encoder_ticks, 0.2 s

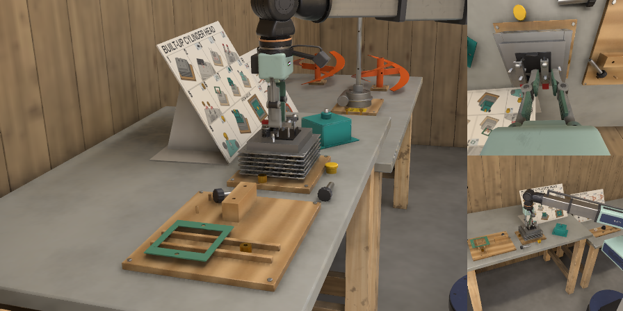R joints -49 94 165 162 0 -95 48, 563 593 115, 0 0 -100, -2 100 0, 22. Torso joints 604. Base. Camera 205 1755 446, 35 -88 -32, -94 -35 -4
1489,3123,165,162,2050,972,2597,22,604,0,0,2048

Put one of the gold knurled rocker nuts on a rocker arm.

1488,3132,166,163,2050,963,2623,22,604,0,0,2048
